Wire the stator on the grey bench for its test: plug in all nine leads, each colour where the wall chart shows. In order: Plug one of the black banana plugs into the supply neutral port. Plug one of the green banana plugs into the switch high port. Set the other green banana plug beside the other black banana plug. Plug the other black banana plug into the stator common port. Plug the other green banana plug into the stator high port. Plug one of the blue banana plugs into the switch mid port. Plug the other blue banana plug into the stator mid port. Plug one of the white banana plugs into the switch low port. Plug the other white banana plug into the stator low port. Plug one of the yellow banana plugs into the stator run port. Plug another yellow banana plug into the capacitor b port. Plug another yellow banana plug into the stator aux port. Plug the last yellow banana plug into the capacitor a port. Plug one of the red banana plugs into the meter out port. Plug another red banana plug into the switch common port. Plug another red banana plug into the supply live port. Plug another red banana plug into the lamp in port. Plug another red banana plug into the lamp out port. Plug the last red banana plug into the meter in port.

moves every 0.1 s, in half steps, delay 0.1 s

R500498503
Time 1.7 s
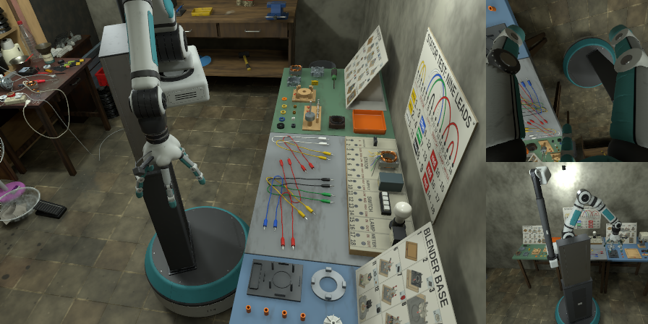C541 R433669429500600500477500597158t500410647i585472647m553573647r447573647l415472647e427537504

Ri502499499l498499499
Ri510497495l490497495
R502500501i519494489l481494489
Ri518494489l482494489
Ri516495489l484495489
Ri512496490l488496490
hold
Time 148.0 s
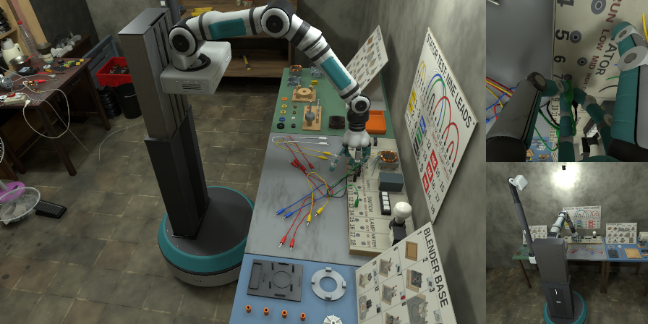C541 R587738512501598478555481419006t500489642i589471645m508510644r493507642l411471645e516606549

hold
hold
hold
R496506499501500498500
R496510499504500498500
R494514501505500496500
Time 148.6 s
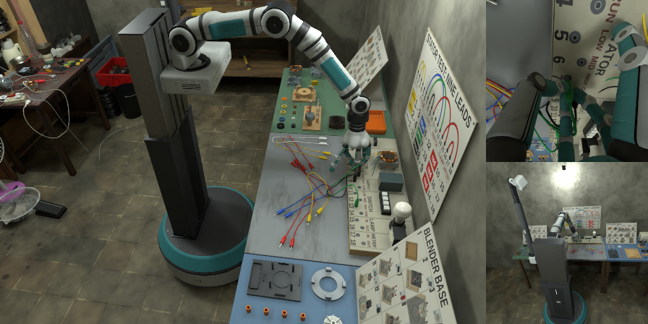C541 R587739512502598478555481419006t500490642i589471645m508510645r493507642l411471645e516606549

R494516501504500495500
R495516504502500497500
R495518506503500500500
R493520502
R492522497
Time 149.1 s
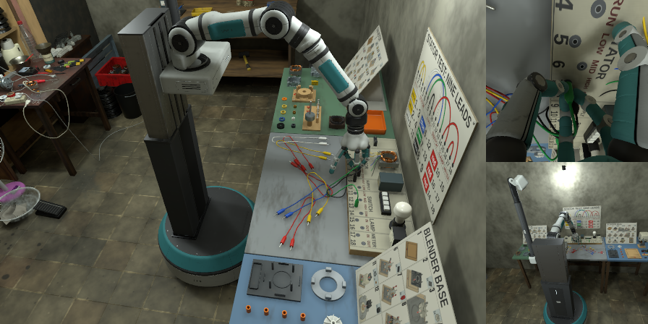C541 R587741513505598481554482418006t500490642i589471645m507511644r492506642l411471645e516607548

R492522501
R491522505
R492522507
R495524504
hold
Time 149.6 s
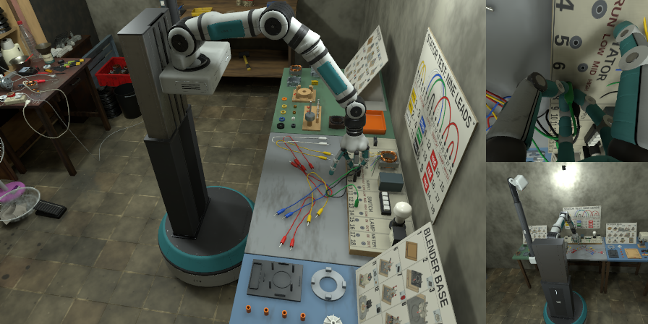C541 R587741512507598483554482418006t500490642i590471644m506511644r492506642l411471645e516607547

hold
R496510502t500520485
R497500500t500514490i502499499m492486489r510492492l494498497
R497498500t500499500i509497495m500497498r502503500l487496492
R497498500t500489504i516495491m506506502r496511504l478493485
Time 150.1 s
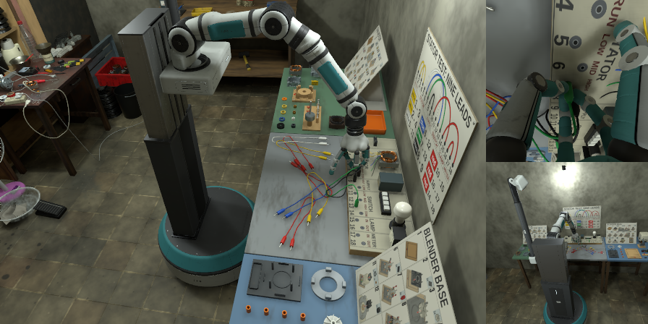C541 R587741512506598483554483418006t500490642i590471644m506511645r491506642l410471645e516607547

R497496500t500487504i516494491m507507502r495512504
R497492500t500487504i516495489m507507502r495512504l487496490
R498484499t500495502m504504501r496509503
R498476499497500500500m501501501r497507503
R498468499488496509500t500501500r498505502
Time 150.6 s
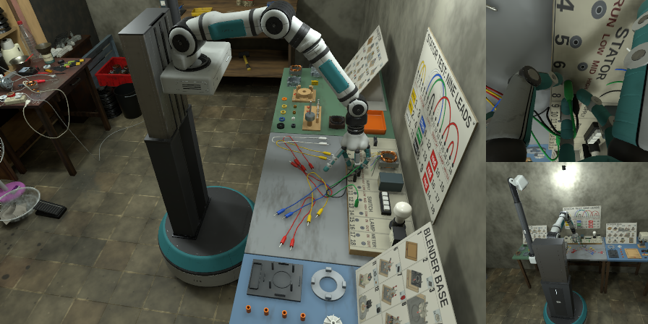C541 R587740513504598482554482418031t500476646i611464631m514519646r487519646l387463629e516606548

R500460500481492521500t500501500
R498452499482494529500r499502500
R495446496487498533500r500501500
R491444495493500532500r500500499
R488442493495502529500r502497499
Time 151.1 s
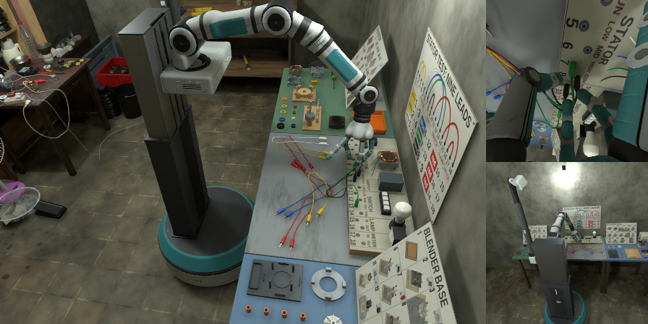C541 R586729512487594470561484422032t500477647i613464630m514518647r485522648l387463629e517606553

R485442491498502519500r502496499
R483446489501498508500t500498500m501502499r500498499
R469466481506488505500t500497500m502503500r499501500
R454492472511478506500t500497500m502503500r498502500
R438508459511466509500m501502500
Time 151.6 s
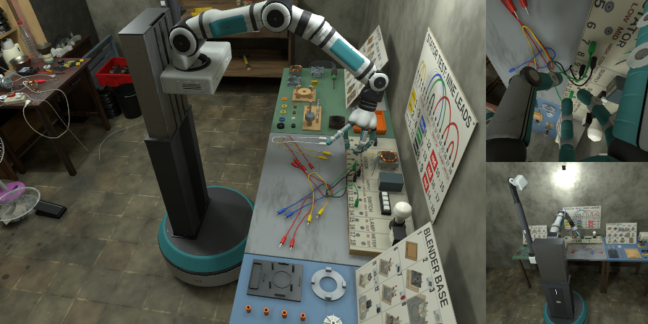C541 R581715509474591469565493425032t500476647i613464629m514519647r486520647l387463629e516602552

R430510456509456512500
R434508461495452514500
R443508469479450511500
R450508474475446509500
R450506474481448505500
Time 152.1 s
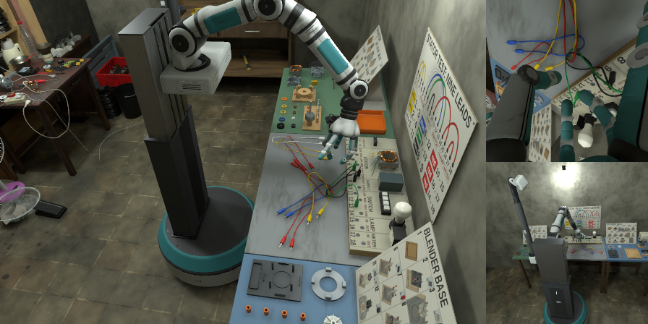C541 R565718498478588458590502457036t500474647i613464629m515521647r484521647l387463629e510590549

R449504471491456493500
R449504471500464480500
R449506471511472473500
R449506471521478473500
R451506469529486472500
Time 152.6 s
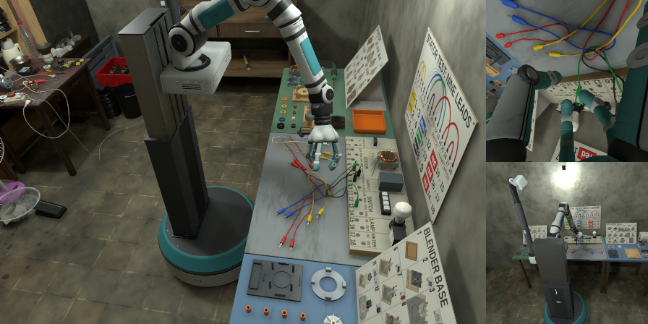C541 R553720490506586449599489494036t500474647i613464629m515521647r484521647l387463629e501578544

R452504468538494471500
R461502472537498475500
R475500483525498484500
R482502491518498494500
R482502494514500498500
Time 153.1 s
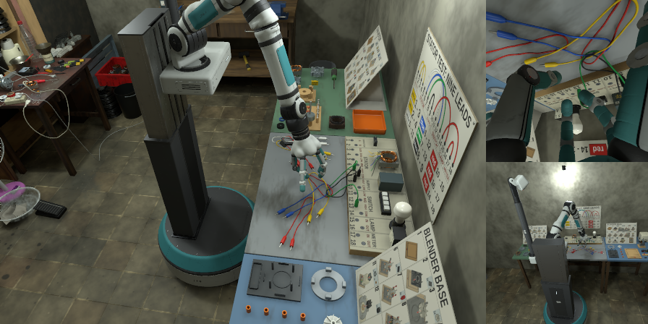C541 R543721484529592476595468494036t500474647i613464629m515521647r484521647l387463629e488573530

R483500492514500498500
R485500491514500498500
R485502491514500498500
R485500491515498497500
R475502483514488501500
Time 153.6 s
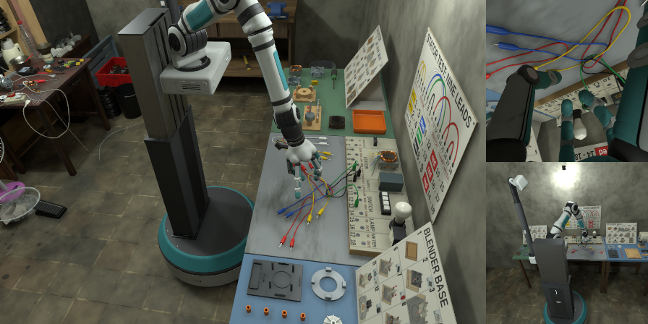C541 R539722482532594488594467490036t500474647i613464629m515521647r484521647l387463629e484574525

R461504475514478508500
R453506469514472518500
R452506468510468526500
R456512471499464530500
R461520475488458531500
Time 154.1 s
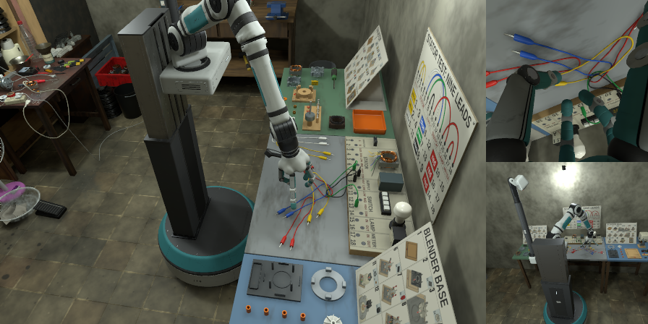C541 R528724475521598507597478506036t500474647i613464629m515521647r484521647l387463629e480578517

R465524480481454534500
R466524481480454532500
R472532484483456525500
R475544486491460515500
R477546487494474508500
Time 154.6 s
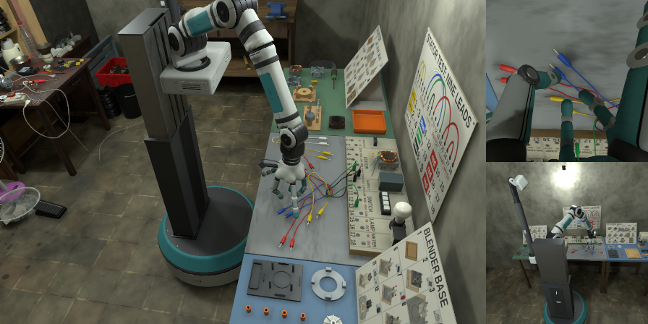C541 R518731469492600496588509546036t500474647i613464629m515521647r484521647l387463629e485585516

R480542490
R486526495500498500500
hold
hold
hold
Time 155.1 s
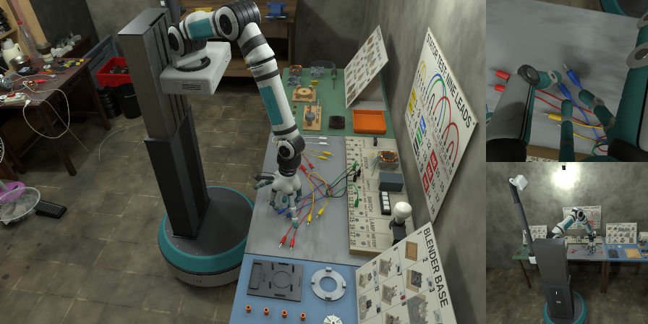C541 R514740466489599493582513556036t500474647i613464629m515521647r484521647l387463629e486592513

hold
hold
hold
R499500504
hold
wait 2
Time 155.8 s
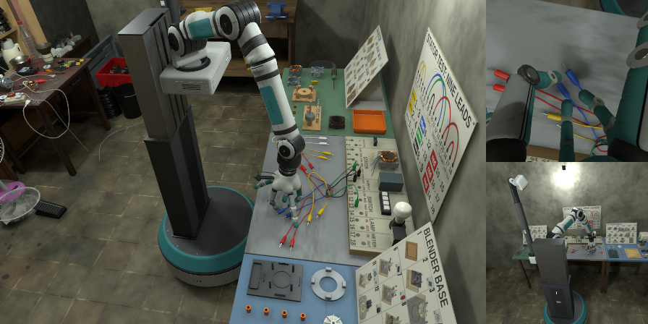C541 R514740466489599493582513556036t500474647i613464629m515521647r484521647l387463629e486592513

R497514508498500499500
R493532512
R494536511
R496530505
R500524503
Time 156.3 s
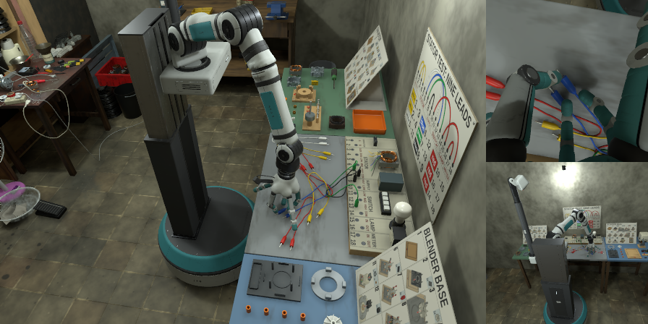C541 R513747468490599493582513556036t500474647i613464629m515521647r484521647l387463629e487595512

R502516504t500502500m499499500r502498500
R503508502t500505500m497496500r503495500
R500506503t500505500
R496506502t500504500m497497501r502497501
R492506501t500502498i499500500m499500499r501500499l501500501
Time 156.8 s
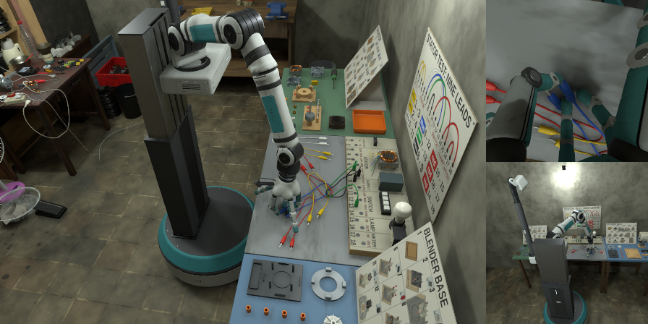C541 R514749468490599492582513556028t500478647i613464629m513517646r487517646l387463629e488598512

R492506501t500503498i497501503m500500499r501500499l503501503
R492506501t500505498i495501505m499498499r502497499l505502504
R493504499i494502505l505502504
R493504499i495501504l504501503
R493504499i497501503l506502504
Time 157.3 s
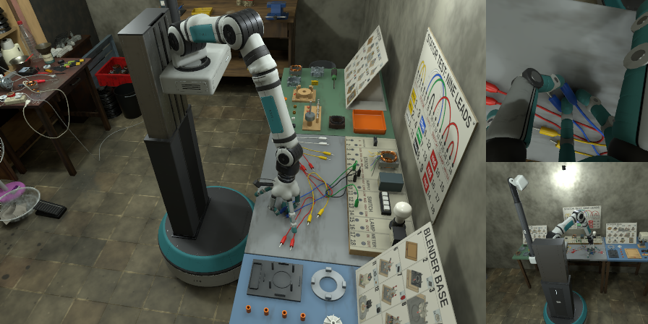C541 R513749468490599492582513556024t500481646i607465634m512517646r488516646l392465634e488599511

R493504502499500502500i496501503l505502504
R495502504493500512500
R498500506486500522500t500501500i499500501r502499499l503501502
R501500506482500526500i499500501m499500500
R501500506482500526500r502500500
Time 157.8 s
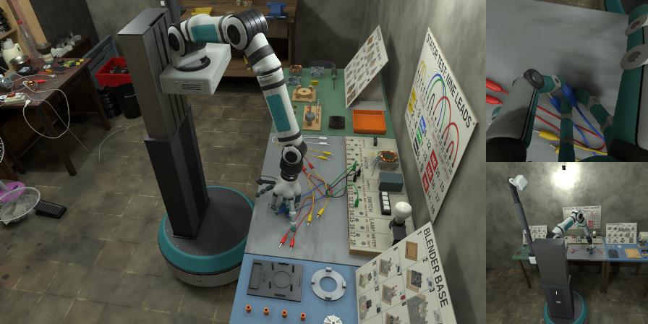C541 R513749468480597485580525555021t500482646i604466637m511515645r489514645l398467638e490599513

R502498504481500528500i502500498r502501500
R502498504482500526500i503499498
R500500503488500516500
Ri499500501
Ri499500501m498501500
